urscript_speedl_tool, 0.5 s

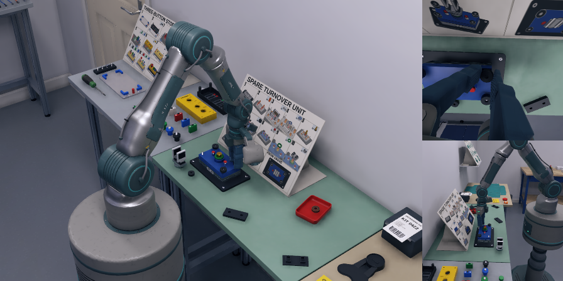R 66 1292 1652, 0 100 -1, 35 0 -94, 23. Base. Camera 2218, -1 58 81, 100 2 0

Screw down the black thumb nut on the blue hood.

speedl(in_tool([-0.020, -0.014, 0.000, 0.00, 0.00, 2.23]), a=5)
rq_move(254)
set_base([0.000, 0.000, 0.000])
